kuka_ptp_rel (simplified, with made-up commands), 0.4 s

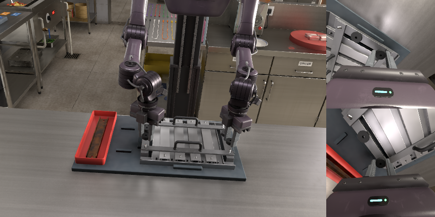R joints 28 3 -4 60 -60 -85 -91, 554 -166 83, 0 0 -100, 47 88 0, 28. L joints 21 -3 -8 69 -11 -90 138, 552 136 83, 0 0 -100, 88 47 0, 29. Torso joints 906. Base. Camera 1433 -131 739, -85 2 -52, -2 100 7

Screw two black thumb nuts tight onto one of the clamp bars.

R: PTP_REL {A1 10.26, A2 4.70, A3 -11.92, A4 -11.19, A5 -9.79, A6 11.26, A7 -31.41}
R: GRIP(0.0)
L: PTP_REL {A1 4.99, A2 -3.15, A3 -3.28, A4 -6.54, A5 33.28, A6 1.12, A7 17.15}
L: GRIP(0.0)
